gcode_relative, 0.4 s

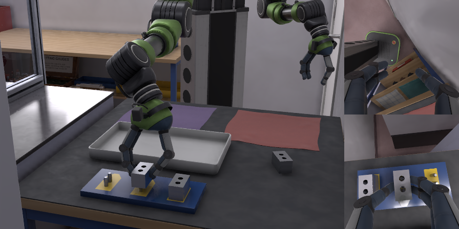R 615 -663 55, 28 -31 -91, -72 -69 1, 24, tips 0 -19 144, 12 22 146, -12 22 146. L 278 168 69, -3 -6 -100, 100 6 -3, 57, tips 0 38 146, 12 -36 146, -12 -36 146. Base. Camera 1398 -1026 493, -82 45 -34, 48 88 0

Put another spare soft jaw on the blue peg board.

T1 G91 G1 X-0.1 Y0.6 Z-9.5 A0.0 B0.0 C0.0 S9.5
T2 G91 G1 X0.0 Y0.0 Z0.0 A0.0 B0.0 C0.0 S57.6
